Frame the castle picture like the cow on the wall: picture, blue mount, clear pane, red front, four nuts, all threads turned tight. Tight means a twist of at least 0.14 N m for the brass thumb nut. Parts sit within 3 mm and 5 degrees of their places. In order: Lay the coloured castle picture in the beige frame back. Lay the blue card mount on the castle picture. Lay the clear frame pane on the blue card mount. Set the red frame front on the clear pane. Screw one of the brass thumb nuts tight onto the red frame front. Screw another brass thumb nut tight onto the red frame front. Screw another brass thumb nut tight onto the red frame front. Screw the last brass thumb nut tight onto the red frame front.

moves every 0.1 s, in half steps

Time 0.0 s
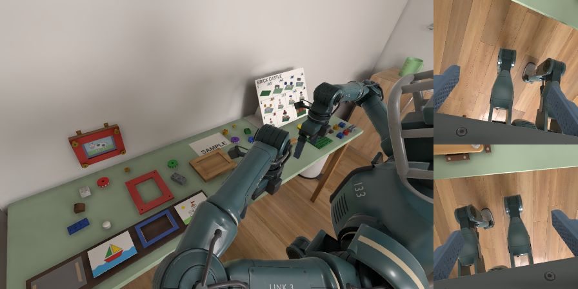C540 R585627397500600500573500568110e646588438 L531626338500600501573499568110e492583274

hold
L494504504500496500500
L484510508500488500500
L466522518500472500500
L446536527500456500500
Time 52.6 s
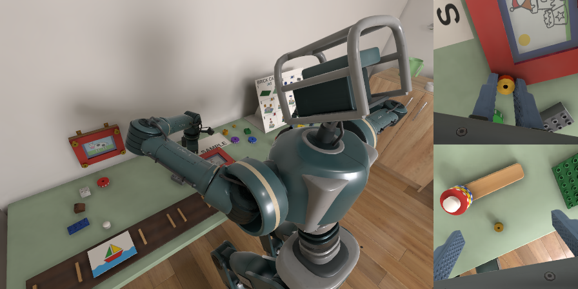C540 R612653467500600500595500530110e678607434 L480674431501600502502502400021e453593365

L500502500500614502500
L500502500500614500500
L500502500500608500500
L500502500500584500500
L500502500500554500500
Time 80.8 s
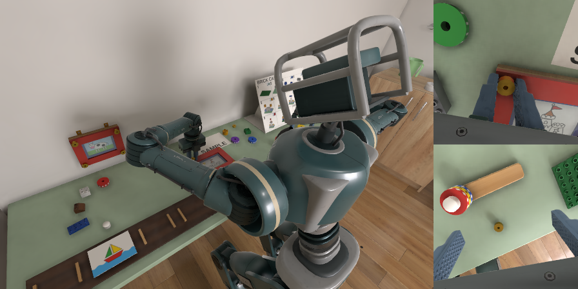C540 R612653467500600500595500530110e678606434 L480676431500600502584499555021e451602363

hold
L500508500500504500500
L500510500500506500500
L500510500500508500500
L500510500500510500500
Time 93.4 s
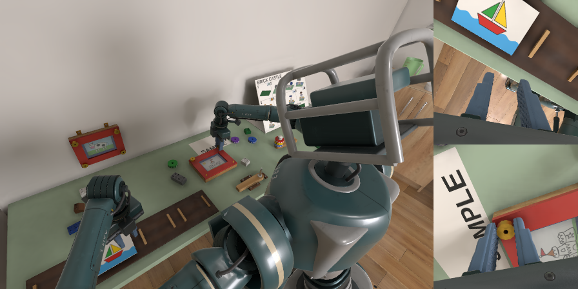C540 R511676453501600500538500407021e583617437 L443653325500600500561500579031e452610251

R498502500500622500500
R498502500500620500500
R498502500500620500500
R498502500500620500500
R498502502502622500500
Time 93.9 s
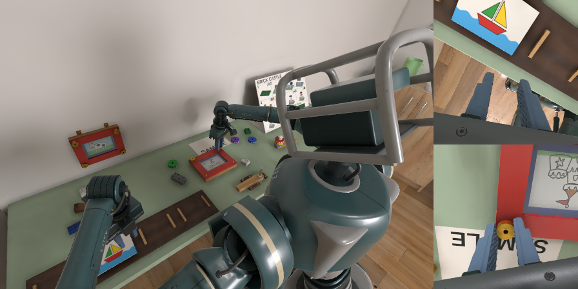C540 R511676453501600499433500426021e583618437 L443653325500600500561500579031e452610251

R500502502502620500500
R500502500500622500500
R500502500500622500500
R500502500502622500500
R500502500502618500500
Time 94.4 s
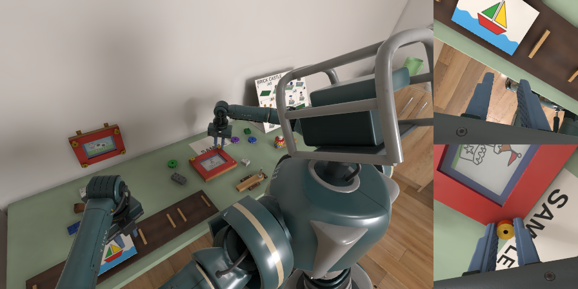C540 R510676453501600500404500527021e583620436 L443653325500600500561500579031e452610251

R500502500500622500500
R500502500500622500500
R500502500500616500500
R500502500500594500500
R500502500500564500507
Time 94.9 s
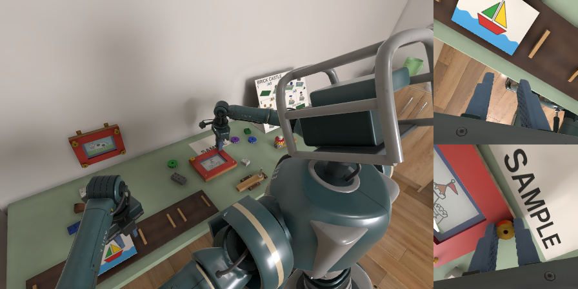C540 R510676453500600500470500595021e583621436 L443653325500600500561500579031e452610251

R500502500500514500500
R500502500500462500500
R500500500500420500500
R500498500500392500500
R500498500500380500500
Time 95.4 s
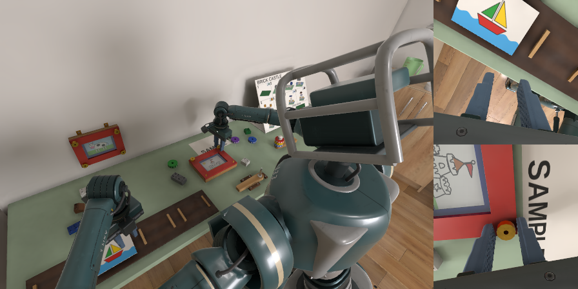C540 R511677453501600500423500564028e583621436 L443653325500600500561500579031e452610251

R500498500500380500500
R500500500500380500500
R500500500500380500500
R500500500500382500500
R500500500500380500500
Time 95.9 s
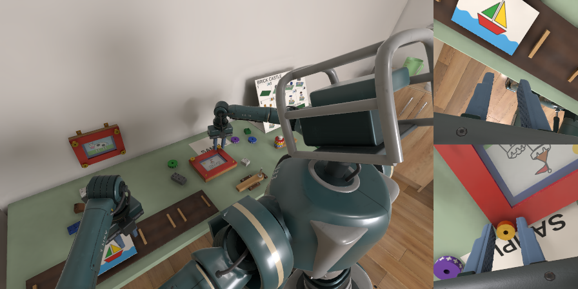C540 R511677453501600500408501460028e583619437 L443653325500600500561500579031e452610251

R500500502500380500500
R500500502500378500500
R500500500500380500500
R500500500500380500500
R500500500500380500500
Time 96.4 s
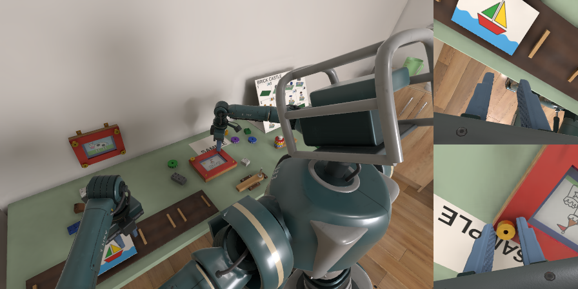C540 R510677453500600500496500400028e583617437 L443653325500600500561500579031e452610251

R500500500500380500500
R500500500500378500500
R500500500500380500500
R500500500500382500500
R500500500500380498500
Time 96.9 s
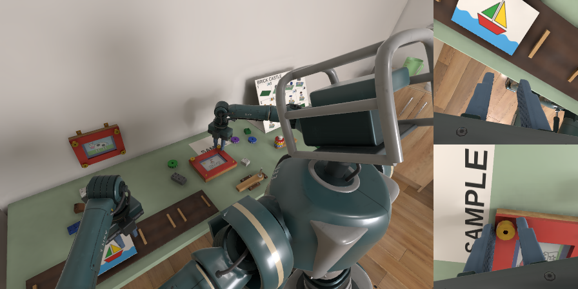C540 R511677453500600500588500453028e583616437 L443653325500600500561500579031e452610251

R500500500500380498500
R500500500498380500500
R500500500498380500500
R500500500500384500500
R500500500500404500500
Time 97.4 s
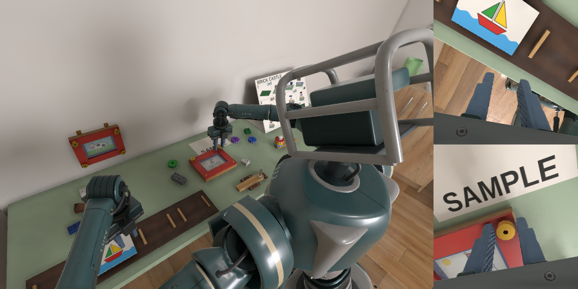C540 R510677453500600500583500556028e583615437 L443653325500600500561500579031e452610251

R500500500500432500500
R500500500500462500500
hold
hold
R500498500500524500490
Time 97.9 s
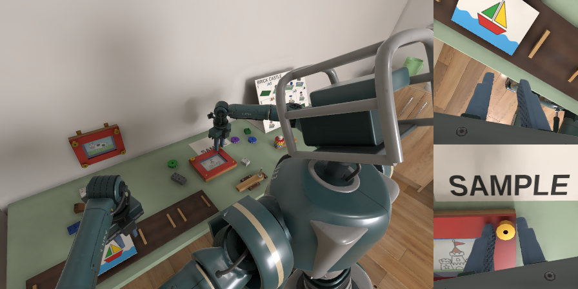C540 R511677453500600500569500573028e583615437 L443653325500600500561500579031e452610251

R500498500500554500500
R500498500500584500500
R500498500500608500500
R500498500500620500500
R500498500500622500500
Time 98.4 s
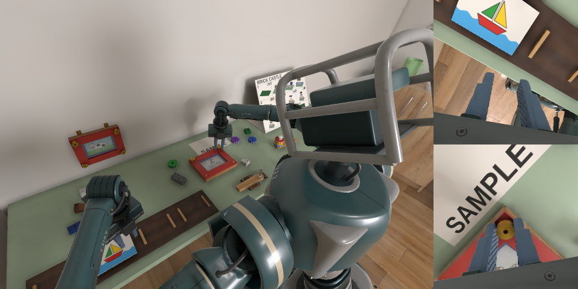C540 R510677453500600500600500492021e583616437 L443653325500600500561500579031e452610251

R500500500500620500500
R500500500500620500500
R500498500500620500500
R500498500500622500500
R500498500500620500500
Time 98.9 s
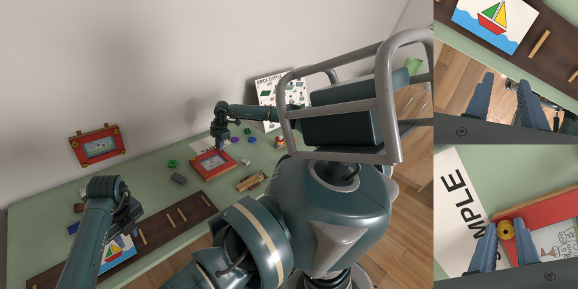C540 R510677453500600500537500407021e583617437 L443653325500600500561500579031e452610251

R500498500500620500500
R500500500500620498500
R500500500500622498500
R500500500502620500500
R500500500502620500500
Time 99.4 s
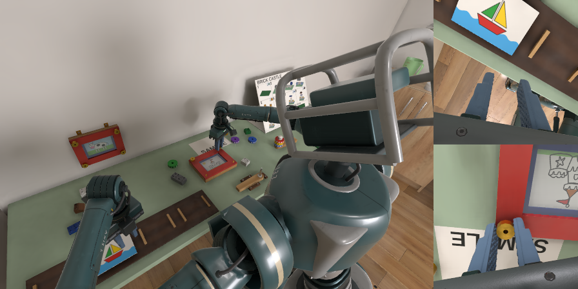C540 R511677453500600500433500426021e583618437 L443653325500600500561500579031e452610251

R500500500500620500500
R500500500500622500500
R500500500500622500500
R500500500500622500500
R500500500500622500500
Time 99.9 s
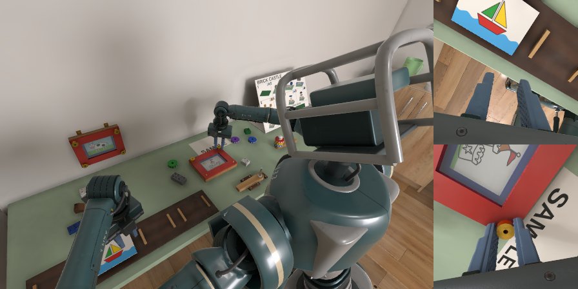C540 R511677453500600500404500529021e583620436 L443653325500600500561500579031e452610251

R500500500500620500500
R500500500500620500500
R500500500500614500500
R500500500500596500500
R500500500500566500510
